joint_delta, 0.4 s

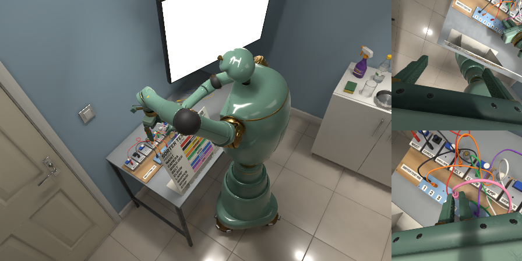R joints 58 11 -81 82 51 -71 63, 519 53 148, 47 30 -83, 54 -84 0, 11. L joints -9 145 20 113 164 -84 55, 379 288 499, 0 0 -100, 0 -100 0, 110. Torso joints 415. Base. Camera -207 951 1487, 32 -56 -77, -91 -39 -10

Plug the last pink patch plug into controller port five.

R440482480431386605487490 B500500500
